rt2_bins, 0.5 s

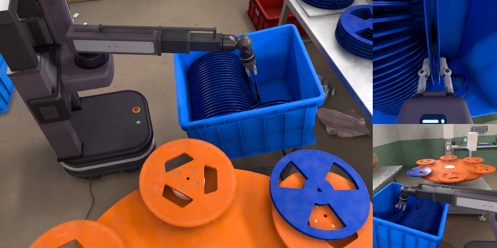R 793 -195 686, 33 -5 -94, 93 -14 34, 17. Camera 242 -1259 1809, 12 59 -80, 98 -21 -1

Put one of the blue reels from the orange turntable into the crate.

0 126 128 125 128 126 128 255
